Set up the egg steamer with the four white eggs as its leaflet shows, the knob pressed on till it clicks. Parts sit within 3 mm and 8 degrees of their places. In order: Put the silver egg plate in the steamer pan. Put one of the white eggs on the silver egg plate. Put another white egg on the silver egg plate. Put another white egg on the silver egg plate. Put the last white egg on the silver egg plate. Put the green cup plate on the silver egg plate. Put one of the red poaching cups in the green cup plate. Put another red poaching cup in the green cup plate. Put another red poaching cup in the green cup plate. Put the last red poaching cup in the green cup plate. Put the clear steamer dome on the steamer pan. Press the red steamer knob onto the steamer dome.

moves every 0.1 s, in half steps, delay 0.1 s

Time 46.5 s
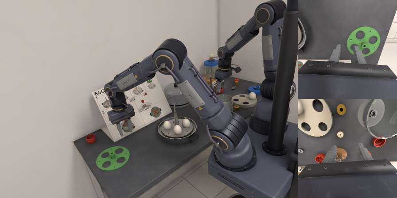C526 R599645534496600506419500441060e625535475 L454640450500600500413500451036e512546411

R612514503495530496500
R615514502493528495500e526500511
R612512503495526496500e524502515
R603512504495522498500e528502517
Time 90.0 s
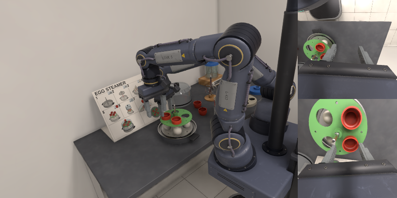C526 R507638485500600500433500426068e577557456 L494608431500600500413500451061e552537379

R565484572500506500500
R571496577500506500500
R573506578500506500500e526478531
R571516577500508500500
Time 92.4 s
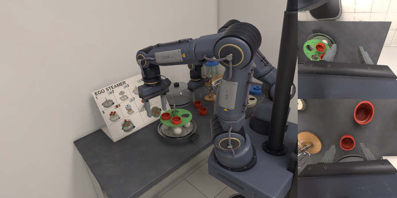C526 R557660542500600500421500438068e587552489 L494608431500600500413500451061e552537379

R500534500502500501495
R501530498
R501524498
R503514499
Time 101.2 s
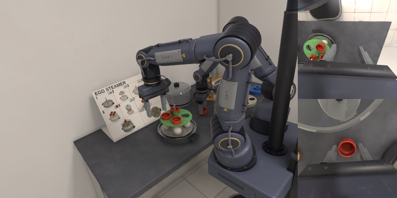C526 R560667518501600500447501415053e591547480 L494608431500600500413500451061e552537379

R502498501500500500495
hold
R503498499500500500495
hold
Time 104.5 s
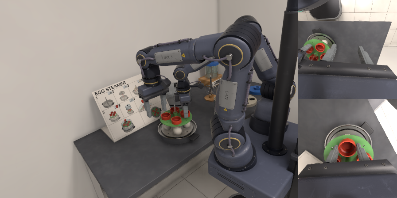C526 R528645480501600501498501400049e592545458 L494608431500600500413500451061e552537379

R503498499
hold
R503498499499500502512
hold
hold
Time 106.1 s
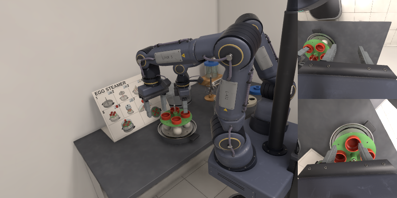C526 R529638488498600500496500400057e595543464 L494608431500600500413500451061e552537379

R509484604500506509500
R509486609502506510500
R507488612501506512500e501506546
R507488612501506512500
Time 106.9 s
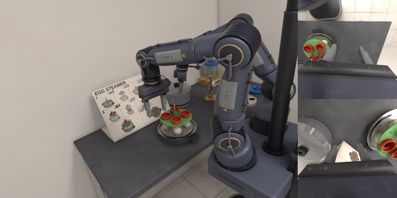C526 R531633534483599502486500401056e596546487 L494608431500600500413500451061e552537379

R508492615501508512500
R507490612502506510500
R507492604502504510500
R506494590503504508500
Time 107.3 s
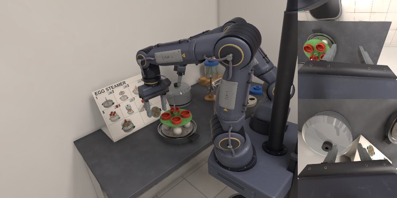C526 R532632558476597504482500402056e595553500 L494608431500600500413500451061e552537379

R505502568502504505500e486532537
R500508544
R499506522
hold
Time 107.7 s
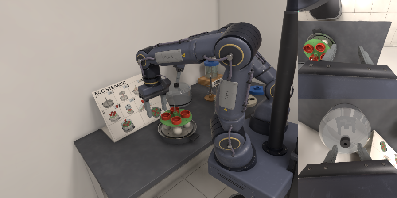C526 R532633571474596505480500402056e592558506 L494608431500600500413500451061e552537379

hold
R503498499
R502502501
R497512501
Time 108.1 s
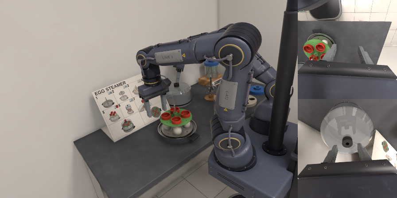C526 R532633571473596506480500402056e592558506 L494608431500600500413500451061e552537379

R494524499
R492532499
R493532501501500503460
R493530501501500503460
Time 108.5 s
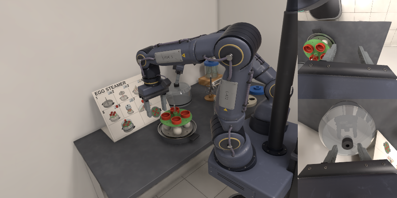C526 R530638572473596506480500402056e590560507 L494608431500600500413500451061e552537379

R496524500500500500460
hold
R501502498500500500460
R501498498499500502465
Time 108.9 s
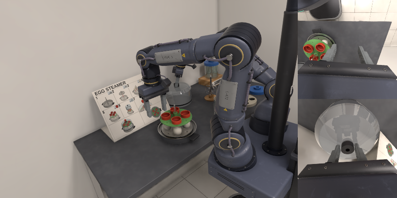C526 R529642572473596506480500402035e589562508 L494608431500600500413500451061e552537379

hold
hold
hold
hold
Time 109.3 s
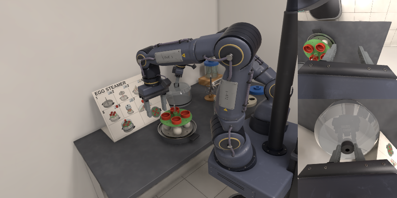C526 R529642572473596506480500402035e589562508 L494608431500600500413500451061e552537379

hold
R505476493
R510452487
R524430465
R538422443
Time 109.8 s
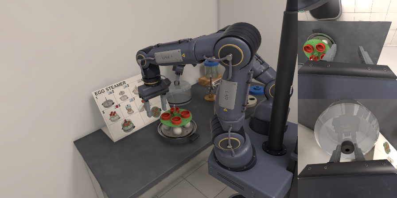C526 R531635569472596505480500402035e593557505 L494608431500600500413500451061e552537379

R540424424
R534430412
R519436406e544450430
R503438403e535460435
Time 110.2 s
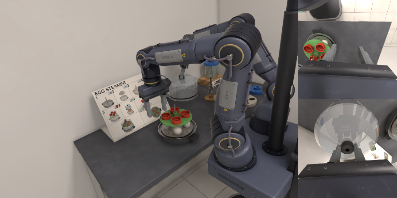C526 R538620552472596506480500402035e605544491 L494608431500600500413500451061e552537379

R485440404
R473440403
R465442406
R464440408
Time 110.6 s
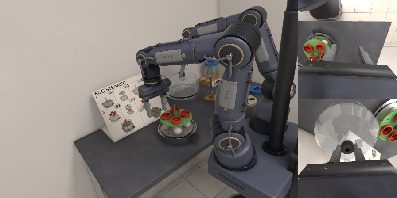C526 R533608532473596506480500402035e610539480 L494608431500600500413500451061e552537379

R467436407500500500500
R470440408
R472448405
R469454397e498498455
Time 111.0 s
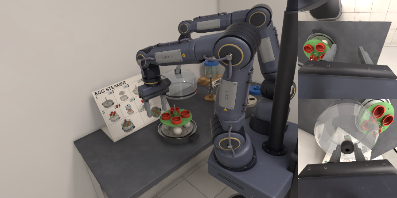C526 R526596512473596506479500402035e611537472 L494608431500600500413500451061e552537379

R468468394
R467480392
R468494399
R473502412
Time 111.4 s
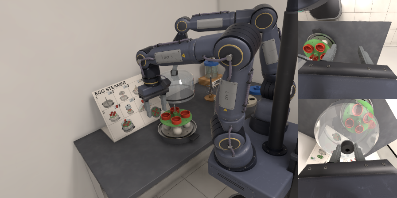C526 R519592490473596506479500402035e610537463 L494608431500600500413500451061e552537379

R479508434
R487512455
R495508481
hold
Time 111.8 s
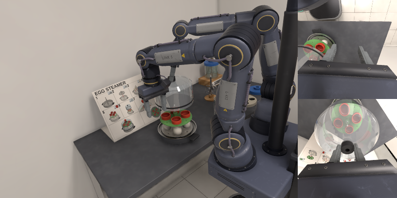C526 R515594480473596506480500402035e608538459 L494608431500600500413500451061e552537379

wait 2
R503496499
R503508499
R504526500
R504544500
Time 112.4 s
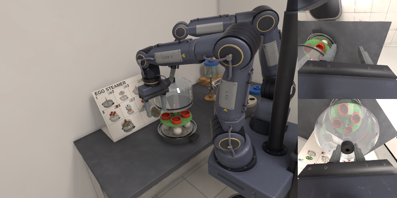C526 R515597480473596506480500402035e608538459 L494608431500600500413500451061e552537379

R504552500e492502492
R504556500
R504554500
R504554500
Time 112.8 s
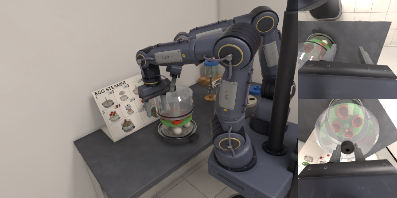C526 R515609480473596506480500402035e606539458 L494608431500600500413500451061e552537379

R503554499
R503554499
R503552499
R504542500
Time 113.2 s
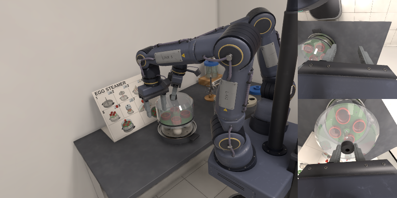C526 R515621480473596506480500402035e603540458 L494608431500600500413500451061e552537379

R504530500
R504520500
R503516499
R503518499
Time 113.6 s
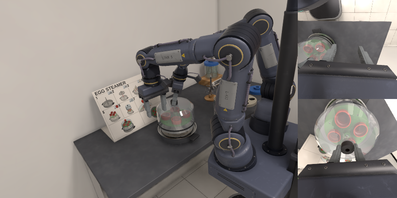C526 R515627480473596506480500402035e601540458 L494608431500600500413500451061e552537379

R503524499
R504526500
R504524500
R502516501e489506495
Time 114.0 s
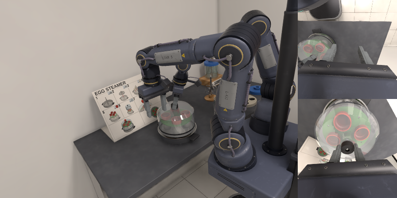C526 R515632480473596506480500402035e599541458 L494608431500600500413500451061e552537379

R502514501e490504493
R504510500
hold
hold
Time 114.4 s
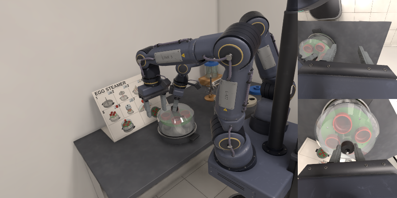C526 R515635480473596506480500402035e598542457 L494608431500600500413500451061e552537379

hold
R503498499500500500513
hold
hold
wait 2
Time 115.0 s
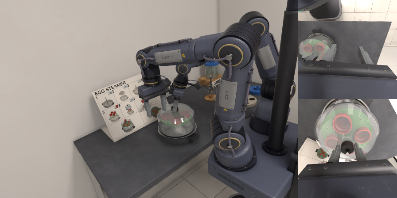C526 R515635480473596506480500402048e598542457 L494608431500600500413500451061e552537379

hold
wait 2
R509478500
R517460501500500500504
R535456515500502500500
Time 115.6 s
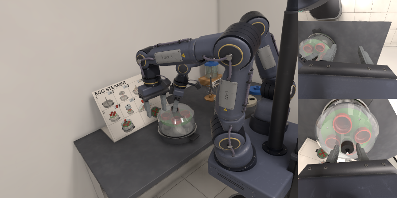C526 R516632480473596506480500402048e601541458 L494608431500600500413500451061e552537379

R553470534499504497500
R570484555499508497500
R580498568499512497500
R583508574499514497500
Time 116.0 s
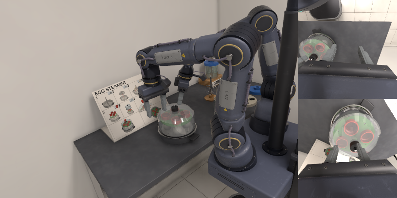C526 R527627488474596506476500403052e611537463 L494608431500600500413500451061e552537379

R588512578500516496500e543490526
R584512576500516496500e538494523
R584514576498516495500e534496526
R587516580498520495500e531496529
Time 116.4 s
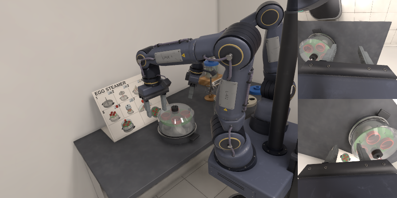C526 R545630505478597508465500406052e620535469 L494608431500600500413500451061e552537379

R585514579498520495500e527498527
R583512580498520495500
R583512580498520495500
R583512580498522495500
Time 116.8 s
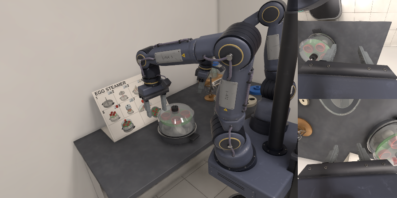C526 R562633522482598509452499412052e625535475 L494608431500600500413500451061e552537379

R582512577498520495500
R583512580498522495500
R581512579498522495500e491506526
R583512580498522495500e483508530
